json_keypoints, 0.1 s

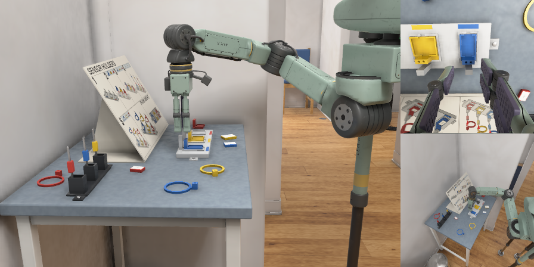R 642 -235 90, -1 0 -100, 34 94 0, 42. Base. Camera 869 892 369, -23 -94 -26, -97 24 -2
{"arm": {"points": [643.3, -234.9, 209.6, 631.5, -264.1, 89.6, 652.6, -205.4, 89.5]}, "base": [0.0, 0.0, 0.000]}

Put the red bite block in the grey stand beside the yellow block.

{"arm": {"points": [637.3, -250.3, 215.6, 622.2, -277.1, 95.5, 652.1, -222.4, 95.7]}}
